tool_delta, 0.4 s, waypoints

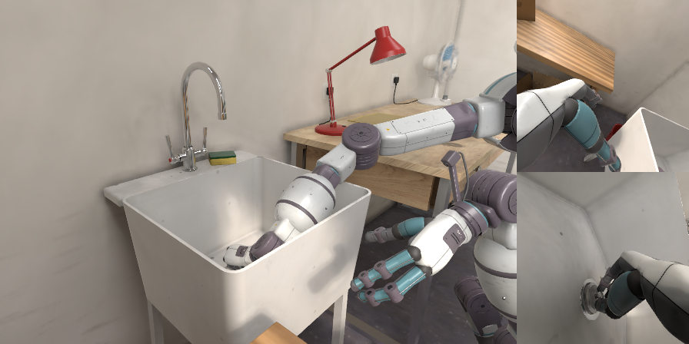R -47 686 913, 13 83 54, -88 -16 46, 10, tips 22 39 153, 30 73 155, 6 65 153. L 201 370 523, -72 56 40, 40 -13 91, 119, tips 21 13 152, 30 -130 154, 6 -130 154. Camera 1267, 0 35 94, 100 0 0

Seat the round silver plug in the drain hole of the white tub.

R504500502500500500490t503511497i499488496m500501500 L500500501500501500500t500500500
